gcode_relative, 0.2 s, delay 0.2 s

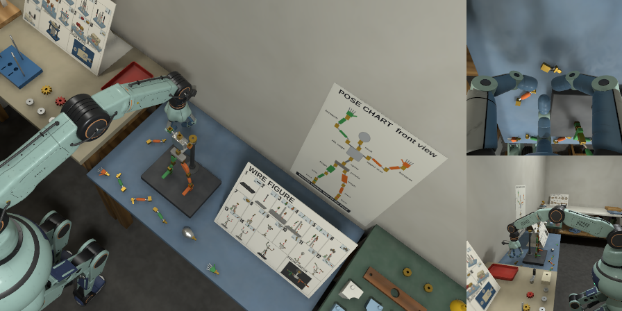R 629 -139 731, -1 -1 -100, -52 -86 1, 22, tips 0 -19 132, 17 10 132, -17 9 133. Base. Camera -22 -675 2192, 41 18 -89, 56 -82 9

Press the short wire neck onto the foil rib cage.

G91 G1 X0.1 Y0.1 Z-21.4 A0.1 B-0.2 C0.0 S21.9
